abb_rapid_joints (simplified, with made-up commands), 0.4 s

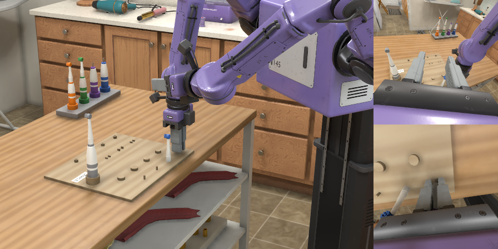R joints 140 -9 8 128 10 -13 -117, 370 -187 28, 0 0 -100, -82 -57 0, 13. L joints 139 23 29 114 87 -45 48, 480 -37 281, 15 -96 -25, -99 -15 -1, 42. Torso joints 786. Base. Camera 1078 1251 742, -42 -83 -37, -89 45 0
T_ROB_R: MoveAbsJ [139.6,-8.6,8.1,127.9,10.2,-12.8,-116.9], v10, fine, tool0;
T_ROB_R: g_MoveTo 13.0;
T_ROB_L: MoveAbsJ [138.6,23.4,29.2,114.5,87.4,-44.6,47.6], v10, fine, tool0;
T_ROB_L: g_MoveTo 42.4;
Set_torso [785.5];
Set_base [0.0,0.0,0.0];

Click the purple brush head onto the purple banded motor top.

T_ROB_R: MoveAbsJ [154.0,-4.8,4.3,132.2,13.4,-25.0,-119.8], v200, fine, tool0;
T_ROB_R: g_MoveTo 7.0;
T_ROB_L: MoveAbsJ [138.5,23.3,29.3,114.3,87.4,-44.5,47.6], v10, fine, tool0;
